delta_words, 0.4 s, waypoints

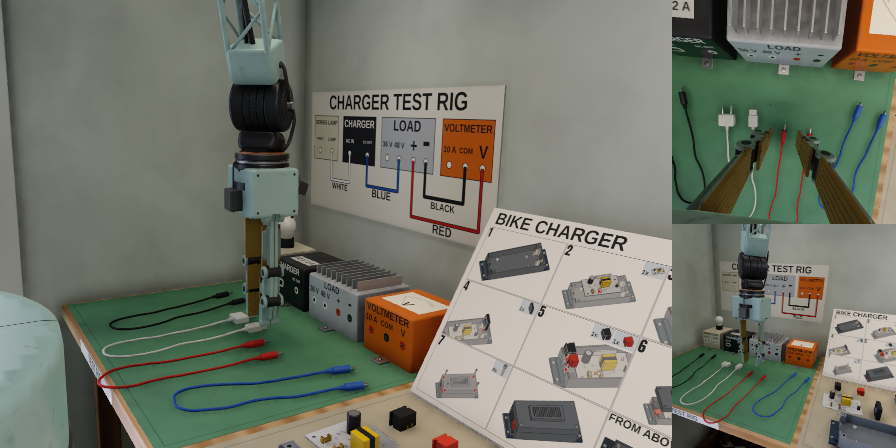R -120 326 988, 0 100 0, 49 0 -87, 48. Camera 398, 0 18 98, 100 -2 0

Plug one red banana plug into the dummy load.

R left 13 down 25 near 8 close 24
